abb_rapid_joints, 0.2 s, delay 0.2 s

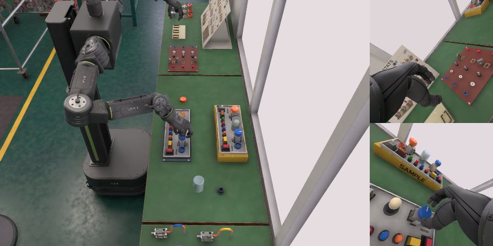R joints 108 96 -120 120 54 -55 52, 440 -431 84, 0 0 -100, 97 -26 0, 35, tips 13 15 104, 21 63 106, 5 63 105, -9 36 48, -19 35 43. L joints 127 102 -113 131 83 -69 17, 393 358 191, 0 0 -100, -97 26 0, 36, tips 13 -15 105, 20 -64 106, 6 -64 105, -9 -34 55, -18 -33 50. Torso joints 724. Base. Camera 448 -1297 1090, 0 68 -74, 100 0 1
T_ROB_R: MoveAbsJ [108.3,95.5,-119.7,120.3,53.9,-54.5,52.1], vmax, fine, tool0;
T_ROB_R: g_MoveTo 35.1;
T_ROB_R: Set_thumb [12.6,15.4,104.4];
T_ROB_R: Set_index [20.5,63.2,105.7];
T_ROB_R: Set_middle [5.1,63.2,105.2];
T_ROB_R: Set_ring [-8.7,35.8,47.6];
T_ROB_R: Set_little [-18.5,35.2,43.5];
T_ROB_L: MoveAbsJ [127.4,102.3,-113.4,131.4,83.0,-69.3,16.5], vmax, fine, tool0;
T_ROB_L: g_MoveTo 36.4;
T_ROB_L: Set_thumb [12.9,-14.8,104.6];
T_ROB_L: Set_index [19.7,-63.9,105.7];
T_ROB_L: Set_middle [5.7,-63.7,104.9];
T_ROB_L: Set_ring [-8.6,-34.0,55.2];
T_ROB_L: Set_little [-18.0,-33.0,50.0];
Set_torso [724.2];
Set_base [0.0,0.0,0.0];

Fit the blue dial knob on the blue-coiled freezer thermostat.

T_ROB_R: MoveAbsJ [107.9,91.1,-119.0,115.3,56.3,-53.2,51.4], vmax, fine, tool0;
T_ROB_R: g_MoveTo 40.4;
T_ROB_R: Set_thumb [12.7,12.8,104.4];
T_ROB_R: Set_index [19.6,65.4,105.7];
T_ROB_R: Set_middle [5.0,65.8,105.2];
T_ROB_R: Set_ring [-8.6,33.8,54.2];
T_ROB_R: Set_little [-17.6,32.7,49.2];
T_ROB_L: g_MoveTo 36.6;
T_ROB_L: Set_thumb [12.2,-14.2,104.6];
T_ROB_L: Set_ring [-8.6,-34.3,55.2];
T_ROB_L: Set_little [-17.8,-33.1,50.1];
Set_base [0.0,-0.2,0.0];
